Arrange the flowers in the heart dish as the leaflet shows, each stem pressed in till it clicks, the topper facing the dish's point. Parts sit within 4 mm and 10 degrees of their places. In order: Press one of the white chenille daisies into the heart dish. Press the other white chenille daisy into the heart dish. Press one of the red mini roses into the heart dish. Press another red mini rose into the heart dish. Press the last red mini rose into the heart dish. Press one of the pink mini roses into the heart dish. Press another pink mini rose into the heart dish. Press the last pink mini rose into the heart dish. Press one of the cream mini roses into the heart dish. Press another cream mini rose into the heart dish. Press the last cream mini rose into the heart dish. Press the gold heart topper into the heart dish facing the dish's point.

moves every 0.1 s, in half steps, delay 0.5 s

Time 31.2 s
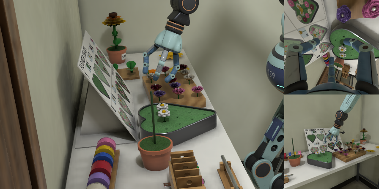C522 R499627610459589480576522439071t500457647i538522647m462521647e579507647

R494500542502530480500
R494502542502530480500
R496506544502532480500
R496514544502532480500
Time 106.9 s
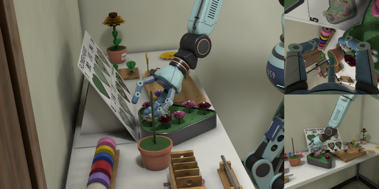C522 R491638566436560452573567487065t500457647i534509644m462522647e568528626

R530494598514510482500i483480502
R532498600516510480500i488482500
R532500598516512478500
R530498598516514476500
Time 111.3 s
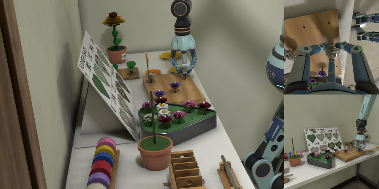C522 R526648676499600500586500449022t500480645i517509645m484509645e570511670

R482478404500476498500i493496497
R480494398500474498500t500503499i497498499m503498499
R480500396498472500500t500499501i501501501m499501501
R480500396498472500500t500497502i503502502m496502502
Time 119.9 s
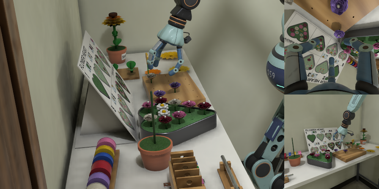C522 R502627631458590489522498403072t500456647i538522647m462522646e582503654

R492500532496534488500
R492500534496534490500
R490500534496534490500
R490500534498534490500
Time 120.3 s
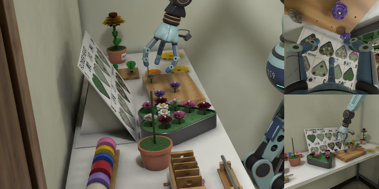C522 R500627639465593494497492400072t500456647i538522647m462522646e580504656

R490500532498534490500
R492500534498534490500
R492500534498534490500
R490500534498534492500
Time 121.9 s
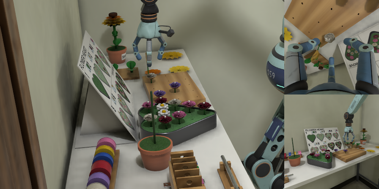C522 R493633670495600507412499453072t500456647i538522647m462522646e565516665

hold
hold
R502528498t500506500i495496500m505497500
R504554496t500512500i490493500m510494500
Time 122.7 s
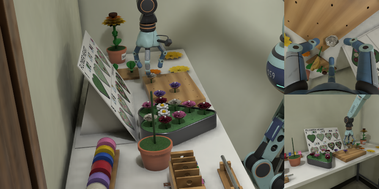C522 R493641672496600508409500459072t500456647i538522647m462522646e561521666

R500502500t500505500i495497499m504498500
Rt500501500
Rt500505498i493496497m504498498
Rt500501500i499500500m501500500
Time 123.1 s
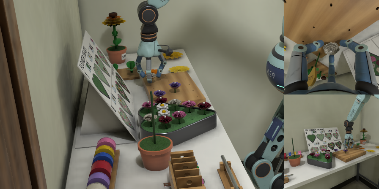C522 R493651672497600508409500459047t500469647i527516647m472516646e557526666

R500498500t500503499i497498499m504498499
R500488500t500505498i494497497m507496497
R500474500t500508497i490494496m510494496
R500456500t500505498i494496497m506496497
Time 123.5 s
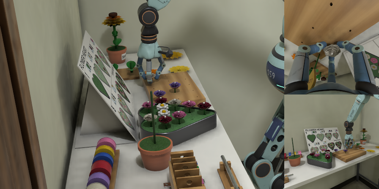C522 R493652672496600508409500459032t500477647i521512647m479512647e556526666

R502440498t500502500i498499500m502499500
R504422488500498500500t500498501i502501501m499501501
R508414474500494500500t500497501i504502502m497502502
R518432444500488498500t500497501i504502502
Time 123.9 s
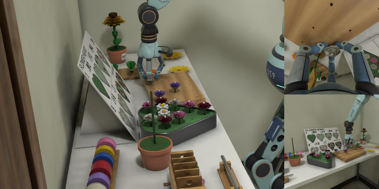C522 R493651672496600508409500459026t500479646i518510646m481511646e557526666

R528458416500482498500t500497501i504502502m497502502
R530482400500476500500t500498501m497502501
R532494396500474500500t500498501i502502501
R534500398500472498500i502501501m498501501
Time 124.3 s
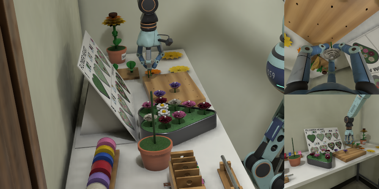C522 R493638671496600508409500458012t500484644i511506643m488507643e563518665

R534500396498472498500
R534500396498472500500
R534500396498472500500i501501500m499500500
R532500398498472500500t500499500
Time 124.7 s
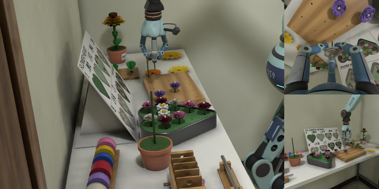C522 R498627657495600508414500449019t500481645i515508645m485509645e571511658

R532500396500472498500
R532500398500474498500
R532502396498476500500
R532500396498478500500
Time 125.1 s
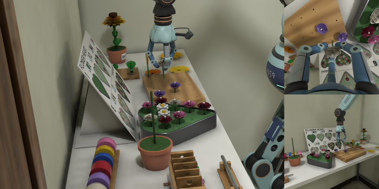C522 R506627631493600507428500430024t500480646i517509646m483510646e575510649

R534504398498482500500t500501500i499499500m501500500
R530514404
R524526418
R516534448
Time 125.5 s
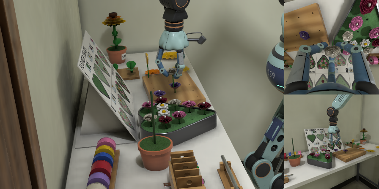C522 R514627608493600506444501417025t500479646i518510646m482510646e577511640

R508534478
R502524494
R500514498500498500500t500499500i501501500m499500500
R500506500
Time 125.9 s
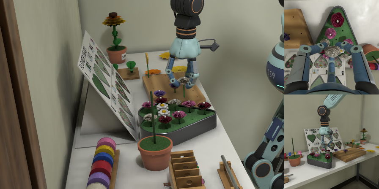C522 R521628586492600504455500411024t500480646i517510646m483510646e579514630

hold
R500500502
hold
Rt500501500i499499500m501500500
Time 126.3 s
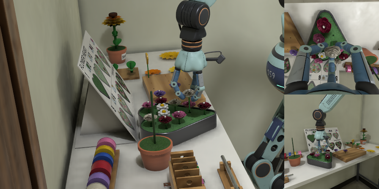C522 R523635579492600504455500411024t500480646i517510646m483510646e578519625

hold
R502502500
R506506498
R512510498
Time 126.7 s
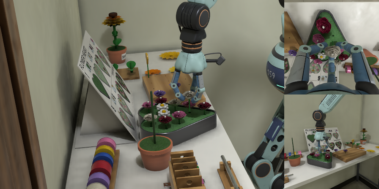C522 R523636579492600504456500410025t500479646i518510646m482510646e578520624

R510516498
R504522498t500499500i501501500m499500500
R502526500
R500528500
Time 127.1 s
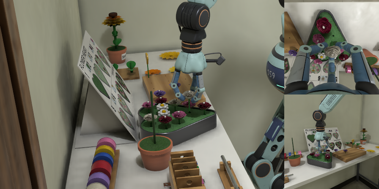C522 R523636579492600504456500410024t500480646i517510646m483510646e578520624

R496524500
R496518502
R496508502t500501500i499499500m501500500
R498502500
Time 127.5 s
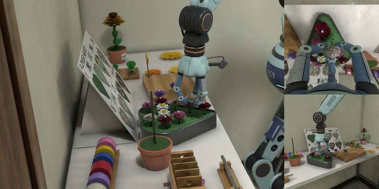C522 R525639578492600504456500410024t500480646i517510646m483510646e577521623

hold
hold
R500496500
R500490500498500500500t500494501i505503501m495503501
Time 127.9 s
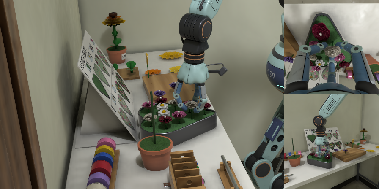C522 R524645578492600504456500410026t500479646i518510646m482510646e576524622

R502480502492502504500t500484501i514508501m486508501
R502474502484502510500t500478501i519511501m481511501
R502470500478500514500t500482500i516510500m483509500
R498470498472500518500
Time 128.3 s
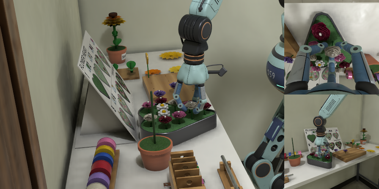C522 R524645578492600504456500410024t500480646i517510646m483510646e575524622

R498476496470500520500i505503499
R498484494472502522500
R496488490472502522500
R498488488472500522500
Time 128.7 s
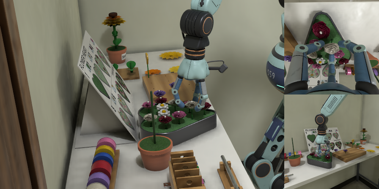C522 R524641578488599498455493411049t500466647i528516647m472516647e578519625

R498490492474500524500
R498492494474502526500
R500496492474502526500
R500500490476502526500
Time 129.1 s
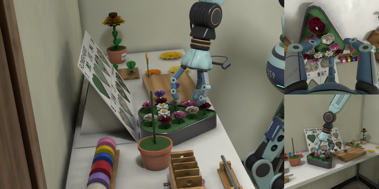C522 R524636577476595480457471414071t500456647i537522647m462521647e582511631

R502504494478502526500
R502510498480502524500
R502522500488502516500
R502532502
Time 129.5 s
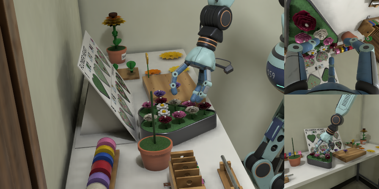C522 R522633574458581460465445424072t500456647i538522646m462521647e584509633

R504536506
R504536506t500489502
Rt500483503
R502522496t500476505
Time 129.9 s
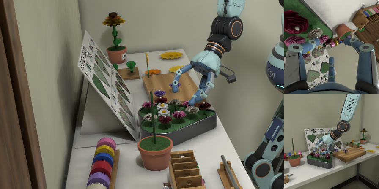C522 R522633573445567449475429434072t500456647i538522646m462521647e581512630

Rt500471506
Rt500467506
Rt500463506
Rt500460505
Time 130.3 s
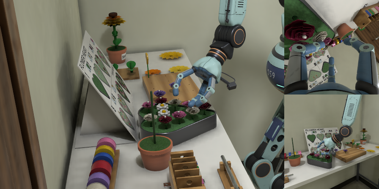C522 R523637574441562447478426437060t500473642i538522646m462521647e578516628

Rt500457504
Rt500454503
Rt500452501
Rt500450500
Rt500449499
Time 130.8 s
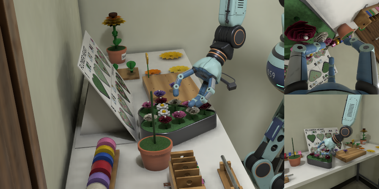C522 R523637574441562448478426437060t500473642i538522646m462521647e578516628

R504530498498500496500
R504526498t500481506i495497500m506497500
R504508500t500499505i490494501m511494500
R504482504t500503503i490494500
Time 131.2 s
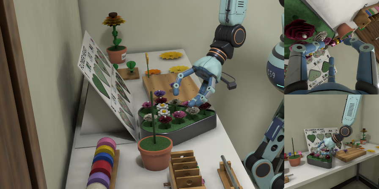C522 R523637574441562448479426437062t500470644i538522646m462521647e579516628

R498450520496498496500t500503501i490494500m510495500
R488430542492496494500t500505499i495497500m505497500
R480450574490494492500i498499499m502499499
R474476594490492490500t500506498i495497498m506497498
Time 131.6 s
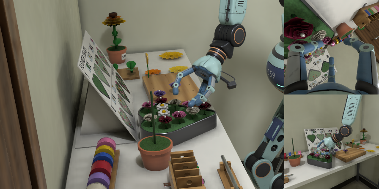C522 R522636574441562447479425437063t500467644i537522646m462521647e579515629

R472492602492490488500t500501500i498499500m501499500
R472498602492490488500
R474498604490490488500
R474498602492488488500
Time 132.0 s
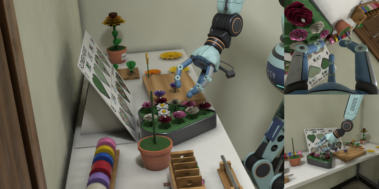C522 R522627579444562445477425438044t500471647i526515647m474515647e583508636

R472496602492488486500t500499500
R472498602492488484500
R472500604494488484500
R472498602494488484500
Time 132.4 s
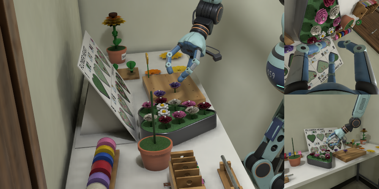C522 R516624600453562438475423442038t500474646i524514646m476513646e580505651

R472498604494488484500
R472498604496488484500
R472498602498488484500
R472498604498488484500
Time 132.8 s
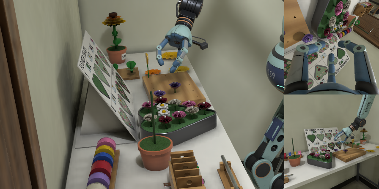C522 R510623623465562430471422444039t500472647i524514647m476513647e574507665

R472498604498488484500
R470498604498490484500
R470498602500490484500
R472498602500490486500
